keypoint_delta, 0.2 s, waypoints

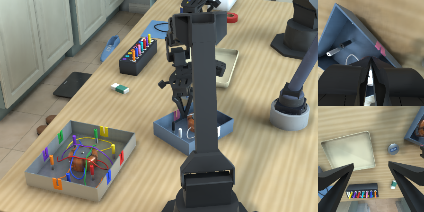R 105 612 1376, 4 100 4, -40 5 -92, 66. L 59 751 1159, 11 98 -17, 11 16 98, 0. Camera 792, -1 53 85, 100 1 0

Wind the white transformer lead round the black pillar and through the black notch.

R500500500 L500500500500500498500500498
